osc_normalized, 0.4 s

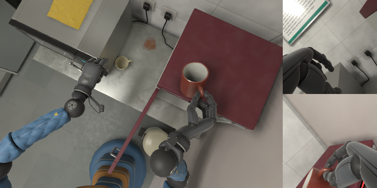R 656 -331 1383, 95 5 -30, 4 -100 -2, 0, tips 19 43 122, 25 63 124, 6 36 96, -12 37 101. L 765 27 1177, 58 -9 -81, -79 18 -59, 20, tips 21 -18 124, 26 -75 125, 6 -35 96, -12 -36 101. Camera 587 -163 1896, 11 1 -99, 12 -99 0

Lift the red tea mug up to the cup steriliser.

[-0.093, -0.028, -0.075, 0.000, 0.000, 0.000, 1.00, 0.000, 0.000, 0.000, 0.000, 0.000, 0.000, 0.000, 0.000, 0.000, 0.000, 0.000, 0.000, 0.000, 0.000, 0.000, 0.000, 0.000, 0.000, 0.57, 0.000, 0.000, 0.000, 0.000, 0.000, 0.000, 0.000, 0.000, 0.000, 0.000, 0.000, 0.000]
